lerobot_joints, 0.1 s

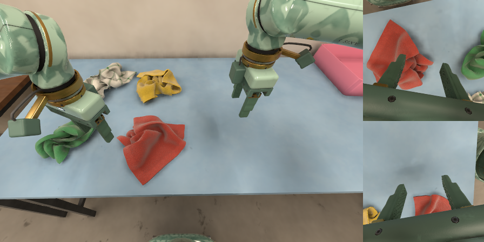R joints 112 39 -90 111 138 -116 17, 462 -157 197, 0 -2 -100, -100 -6 0, 61. L joints 99 53 -76 132 142 -125 101, 379 204 183, 0 1 -100, 38 92 1, 60. Torso joints 257. Base. Head 0 52. Camera 176 0 485, 62 0 -79, 0 -100 0
{"right_j1.pos": 111.9, "right_j2.pos": 39.3, "right_j3.pos": -90.0, "right_j4.pos": 110.9, "right_j5.pos": 138.4, "right_j6.pos": -115.9, "right_j7.pos": 17.2, "right_grip.pos": 56, "left_j1.pos": 99.4, "left_j2.pos": 53.3, "left_j3.pos": -75.8, "left_j4.pos": 132.2, "left_j5.pos": 141.9, "left_j6.pos": -125.4, "left_j7.pos": 101.1, "left_grip.pos": 54, "t1.pos": 257.3, "forward.pos": 0.0, "left.pos": 0.0, "turn_left.pos": 0.0, "pan.pos": -0.1, "tilt.pos": 51.9}

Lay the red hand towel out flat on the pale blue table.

{"right_j1.pos": 109.4, "right_j2.pos": 37.9, "right_j3.pos": -87.8, "right_j4.pos": 110.3, "right_j5.pos": 136.8, "right_j6.pos": -116.4, "right_j7.pos": 9.9, "right_grip.pos": 53, "left_j1.pos": 98.6, "left_j2.pos": 52.3, "left_j3.pos": -75.7, "left_j4.pos": 133.2, "left_j5.pos": 140.8, "left_j6.pos": -125.0, "left_j7.pos": 100.4, "left_grip.pos": 54, "t1.pos": 257.3, "forward.pos": 0.0, "left.pos": 0.1, "turn_left.pos": 0.0, "pan.pos": -0.2, "tilt.pos": 51.8}
